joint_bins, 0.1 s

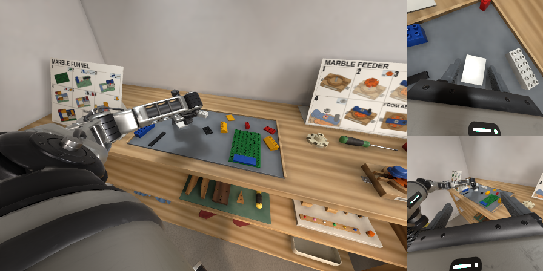R joints 26 41 18 116 -58 85 -32, 370 -212 1134, 18 98 -10, 98 -18 1, 110. L joints 34 61 -38 89 -154 90 90, 469 546 827, 18 63 -75, 96 -27 0, 62. Torso joints 356. Base. Head 43 40. Camera 102 58 1238, 56 52 -64, 68 -74 0

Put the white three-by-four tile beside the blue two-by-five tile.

128 128 128 128 128 128 128 255 128 128 128 128 128 128 128 84 128 128 128 128 128 128
